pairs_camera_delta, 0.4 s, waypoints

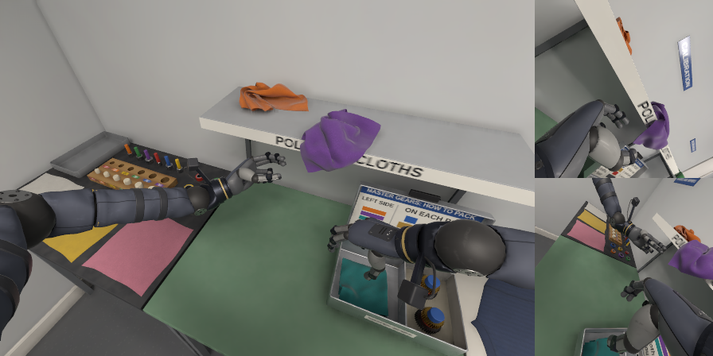R 179 175 501, -6 68 73, -67 -56 48, 70, tips 15 4 124, 24 89 125, 7 89 125, -10 41 66, -21 39 59. L 27 -24 596, 96 -1 -29, -21 66 -72, 45, tips 15 -17 124, 24 -76 125, 6 -77 125, -10 -40 66, -22 -39 60. Head 0 43. Camera 722, 0 -73 -68

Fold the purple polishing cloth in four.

R: position x=+0 y=+0 z=+0 grip=-1 thumb thumb_x=+0 thumb_y=+0 thumb_z=+0 index index_x=+0 index_y=+0 index_z=+0 middle middle_x=+0 middle_y=+0 middle_z=+0 ring ring_x=+0 ring_y=+0 ring_z=+0 little little_x=+0 little_y=+0 little_z=+0 | L: position x=+43 y=-3 z=-4 rotation rx=-1.3 ry=+6.9 rz=-4.4 grip=-1 thumb thumb_x=+0 thumb_y=+0 thumb_z=+0 index index_x=+0 index_y=+0 index_z=+0 middle middle_x=+0 middle_y=+0 middle_z=+0 ring ring_x=+0 ring_y=+0 ring_z=+1 little little_x=+0 little_y=+0 little_z=+0
